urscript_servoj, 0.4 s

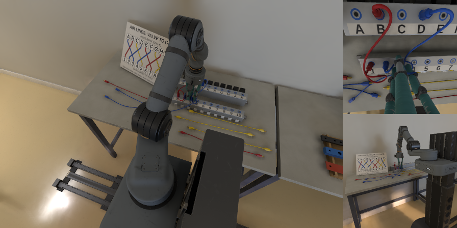R joints 71 27 48 95 -11 43 -61, 61 -547 60, 0 1 -100, -74 -67 -1, 27. Torso joints 838. Base. Camera -36 100 801, 19 -54 -82, -95 -32 0
servoj([1.2319, 0.4651, 0.8366, 1.6616, -0.1988, 0.7577, -1.0613])
rq_move(202)
set_torso([0.838])
set_base([0.000, 0.000, 0.0000])

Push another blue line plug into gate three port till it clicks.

servoj([1.2896, 0.3892, 0.7048, 1.6960, -0.2296, 0.8725, -1.0770])
rq_move(196)
set_torso([0.837])
set_base([0.000, 0.000, -0.0001])
